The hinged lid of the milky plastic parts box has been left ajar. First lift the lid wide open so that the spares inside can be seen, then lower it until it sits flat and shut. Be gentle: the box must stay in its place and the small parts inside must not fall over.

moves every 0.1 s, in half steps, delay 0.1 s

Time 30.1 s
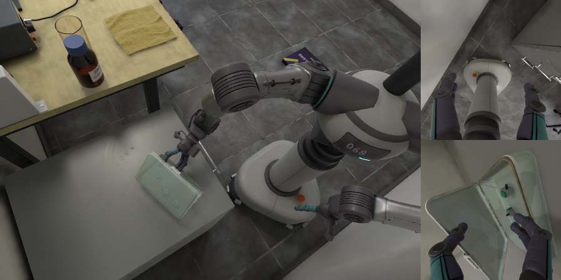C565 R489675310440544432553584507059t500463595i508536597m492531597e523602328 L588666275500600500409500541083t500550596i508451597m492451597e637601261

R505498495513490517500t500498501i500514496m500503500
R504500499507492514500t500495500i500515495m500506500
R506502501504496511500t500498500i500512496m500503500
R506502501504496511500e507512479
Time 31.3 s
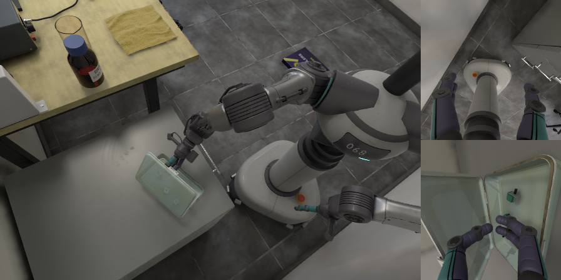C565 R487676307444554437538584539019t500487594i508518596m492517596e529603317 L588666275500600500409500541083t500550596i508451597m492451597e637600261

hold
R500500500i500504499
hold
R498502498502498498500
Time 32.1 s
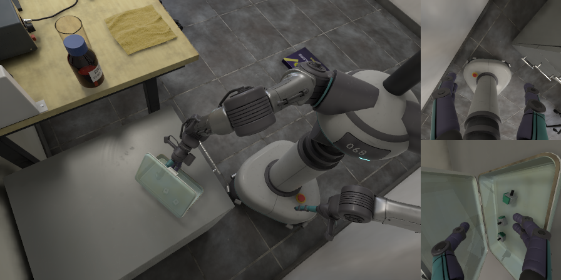C565 R485680305450562440541578547057t500466596i508533597m492534597e530604316 L588666275500600500409500541083t500550596i508451597m492451597e637600261

R493522494505500497500
R498508498502500498500t500499500i500503500m500504500
R498504498502500498500t500497500i500508500m500508500
R497500495502500498500t500501500i500505500m500506500
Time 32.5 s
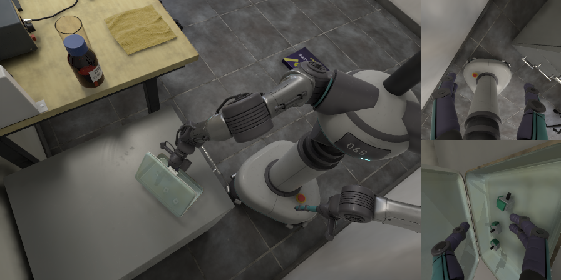C565 R484684304453568443543574552052t500465596i508529597m492529597e529608315 L588666275500600500409500541083t500550596i508451597m492451597e637600261

R495498493502500498500t500498500i500510500m500510499
R495498493t500502500i500507500m500508499
R495498495500500498500t500498500i500510500m500511499
R495498495502500498500t500501500i500507500m500508499
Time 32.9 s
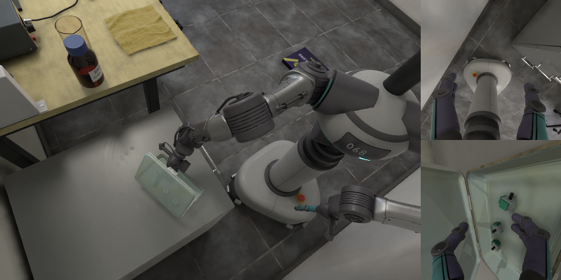C565 R483684303454569445544572554057t500465596i508533597m492533597e530607314 L588666275500600500409500541083t500550596i508451597m492451597e637600261

R495496495502500498500t500497500i500511499m500511499
R495496495501500496500t500498500i500508499m500508499
R495496495503502497500t500493500i500511499m500510499
R497496495t500494500i500508499m500508499
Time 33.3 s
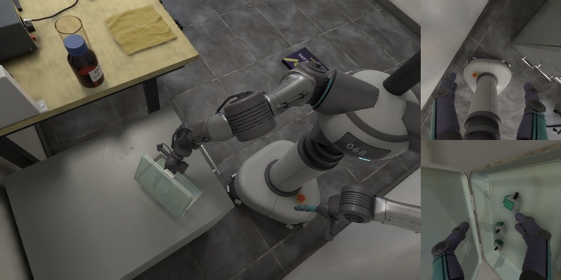C565 R482683301456572446546570555061t500465596i508537597m492538597e530605314 L588666275500600500409500541083t500550596i508451597m492451597e637600261

R497496495502500498500t500490499i500511498m500510498
R495496497t500487498i500513497m500513498
Rt500484496i500517495m500516496
R500500500t500487497i500516495m500516496
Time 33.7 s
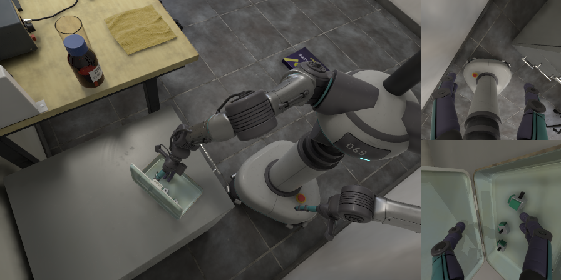C565 R481682300456573448547568556075t500458596i508543597m492544596e531605314 L588666275500600500409500541083t500550596i508451597m492451597e637600261

Rt500494498i500515494m500515494
Rt500499501
Rt500503502m500512494
Rt500504502
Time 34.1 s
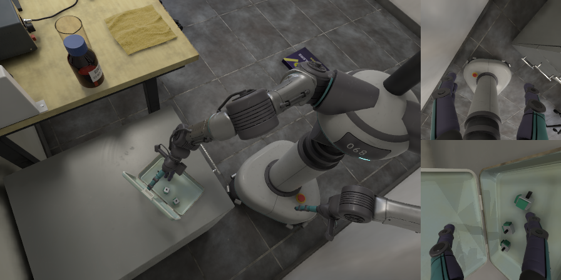C565 R481681300456573448547568556083t500447594i508550597m492550597e531604314 L588666275500600500409500541083t500550596i508451597m492451597e637600261

Rt500505502
Rt500504502
Rt500501501
R500506502t500499500i500509495
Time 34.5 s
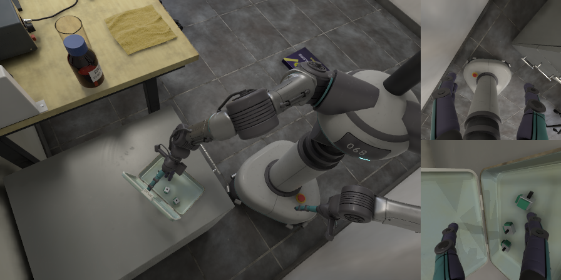C565 R481681300456573448547568556083t500451596i508551596m492550597e531604314 L588666275500600500409500541083t500550596i508451597m492451597e637600261

R502498502499502504500m500510494
R502488502499504506500t500501500i500501499m500502498
R504476499499506506500t500508502i500490504m500491503
R509466496499506506500t500526504i500474508m500474507e517472496
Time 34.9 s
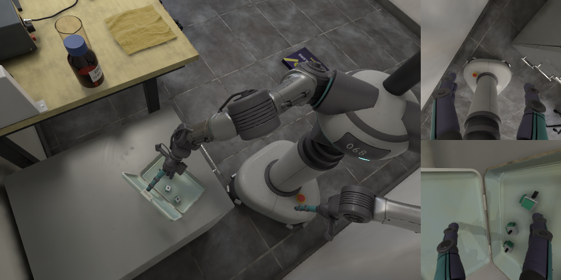C565 R482680300454573449546569556083t500451596i508557593m492556594e532603314 L588666275500600500409500541083t500550596i508451597m492451597e637601261

R513460497501504506500t500542499i500463505m500463505e521466497
R513456499501506506500t500495497i500499499m500500499e528464496
R511450496501506506500t500485495i500507496m500508496e531462497
R508446493501504506500t500479496i500511496m500511496e531460499
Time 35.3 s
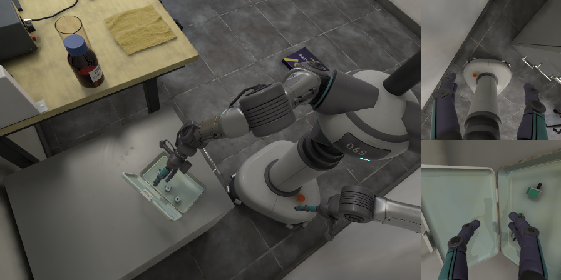C565 R484670300448570451546571554048t500473600i508532600m492532600e539594313 L588666275500600500409500541083t500550596i508451597m492451597e637601261

R501452486499504506500t500493497m500503497e527468498
R495462478499506506500t500502499i500498499m500498499e523480497
R488472471501506506500t500506500i500496500m500496500
R485480466501506506500t500507500i500495500m500495500
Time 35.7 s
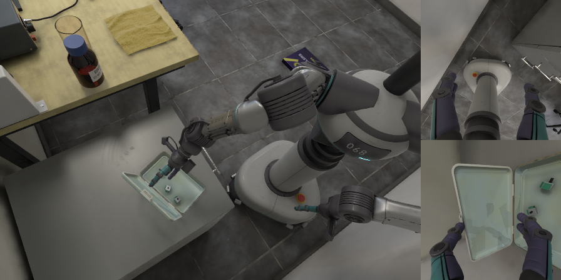C565 R484661297444568453544573552067t500460596i508539597m492539597e543589312 L588666275500600500409500541083t500550596i508451597m492451597e637600261

R484490464501504506500t500504500i500495500m500495500
R482500463501504506500t500504500i500496500m500495500
R482508469501506506500t500506500i500495500m500495500
R484508478t500501500i500495500m500495500
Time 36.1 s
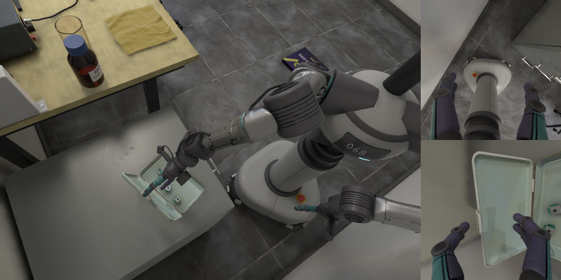C565 R480659288438565456543575551055t500467596i508533597m492533597e546592308 L588666275500600500409500541083t500550596i508451597m492451597e637600261

R492504490500502502500t500501500m500496500
Rt500501500i500497500m500497500
R500500500t500502500
Rt500503500i500496500m500496500
